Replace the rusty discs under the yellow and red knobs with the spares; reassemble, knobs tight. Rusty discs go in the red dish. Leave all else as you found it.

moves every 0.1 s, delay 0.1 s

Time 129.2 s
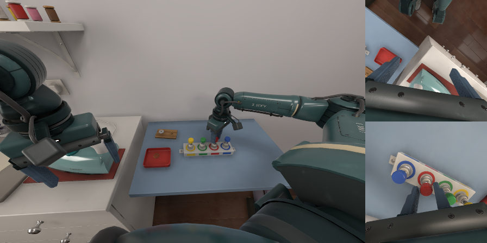C537 R539606349501600499422500438032e603544313 L446565288501600500412501452110e384524247

R500500499500554500500e500497501
R500500500501554500500
R500500501501554500500
R500500500500555500500
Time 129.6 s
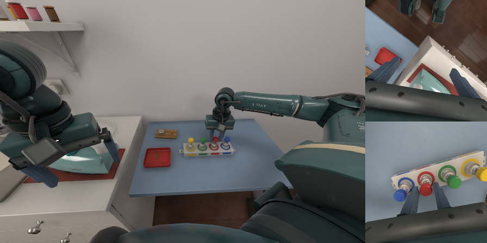C537 R539606349501600500401501510032e603544313 L446565288501600500412501452110e384524247

R500500500500555500500
R500500500500554500500
R500500500500554500500
R500500500501554500500
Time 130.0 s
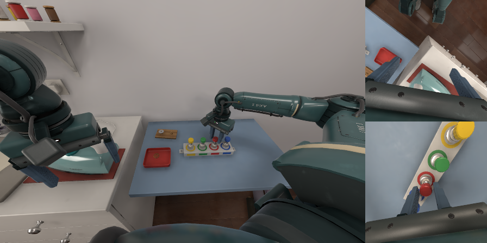C537 R539606349501600499437501578032e603544313 L446565288501600500412501452110e384524247

R500500500501554500500
R500500500500555501500e501497500
R500500500500555501500
R500500500500554500500
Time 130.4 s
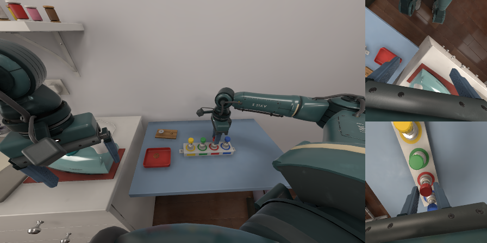C537 R539606349500600499510501599032e603544312 L446565288501600500412501452110e384524247

R500500500500554500500
R500500500500554500500
R500500500500554500500
R500500500500554500500
